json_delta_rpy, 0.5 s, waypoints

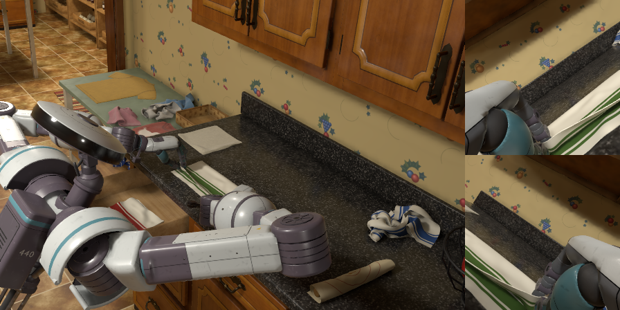R 673 -65 952, 50 15 -85, 82 24 52, 0, tips 20 52 152, 31 66 155, 6 65 153. L 664 326 945, 50 -9 -86, -84 17 -51, 0, tips 18 -51 152, 31 -63 155, 5 -65 154. Base. Camera -305 -1171 1957, 55 68 -47, 79 -60 6

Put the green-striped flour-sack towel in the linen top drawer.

{"right": {"position": {"x": 0.0, "y": 0.0, "z": 2.0}, "grip": 0.23, "thumb": {"thumb_x": 1.2, "thumb_y": -17.5, "thumb_z": 0.7}, "index": {"index_x": -1.7, "index_y": 15.2, "index_z": -0.7}, "middle": {"middle_x": 0.1, "middle_y": 17.5, "middle_z": 1.5}}, "left": {"position": {"x": 0.0, "y": 0.0, "z": 2.0}, "grip": 0.22, "thumb": {"thumb_x": 3.8, "thumb_y": 16.6, "thumb_z": 1.2}, "index": {"index_x": -1.6, "index_y": -19.1, "index_z": -0.7}, "middle": {"middle_x": 0.4, "middle_y": -16.1, "middle_z": 0.6}}, "base": {"forward": 0.1, "left": -0.1, "turn_left": 0.0}}
